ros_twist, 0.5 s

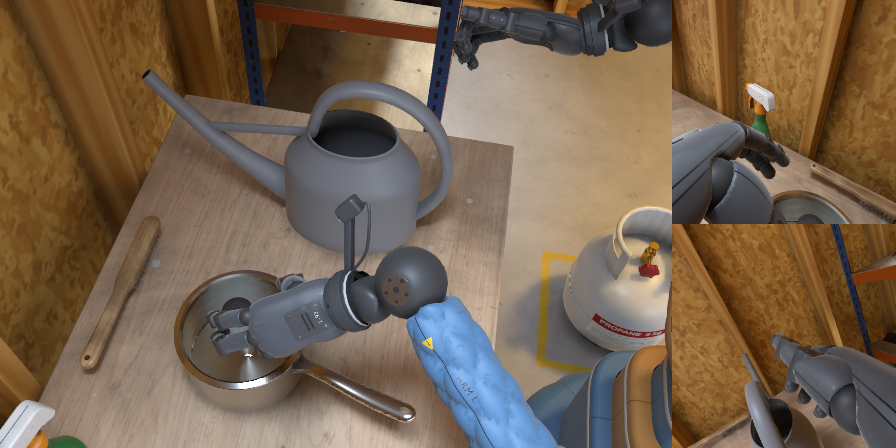R 525 -108 323, 58 65 -49, 76 -65 5, 0, tips 67 95 80, 27 81 105, 6 85 111, -16 79 105. L 740 226 223, 52 -43 -74, -64 -77 0, 74, tips 17 -3 124, 28 -94 125, 6 -93 125, -13 -40 65. Camera 558 610 963, 12 -57 -81, -98 -21 0

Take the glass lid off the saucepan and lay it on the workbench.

right_twist: {linear: {x: 0.000, y: 0.000, z: 0.000}, angular: {x: 0.00, y: 0.00, z: 0.00}}
right_gripper: {position: 0.000}
right_thumb: {thumb_x: 0.000, thumb_y: 0.000, thumb_z: 0.000}
right_index: {index_x: 0.000, index_y: 0.000, index_z: 0.000}
right_middle: {middle_x: 0.000, middle_y: 0.000, middle_z: 0.000}
right_ring: {ring_x: 0.000, ring_y: 0.000, ring_z: 0.000}
left_twist: {linear: {x: 0.016, y: -0.005, z: -0.017}, angular: {x: 0.01, y: 0.01, z: 0.00}}
left_gripper: {position: 0.081}
left_thumb: {thumb_x: 0.000, thumb_y: 0.011, thumb_z: -0.003}
left_index: {index_x: 0.000, index_y: -0.004, index_z: 0.001}
left_middle: {middle_x: 0.000, middle_y: -0.005, middle_z: 0.000}
left_ring: {ring_x: 0.000, ring_y: 0.000, ring_z: 0.002}
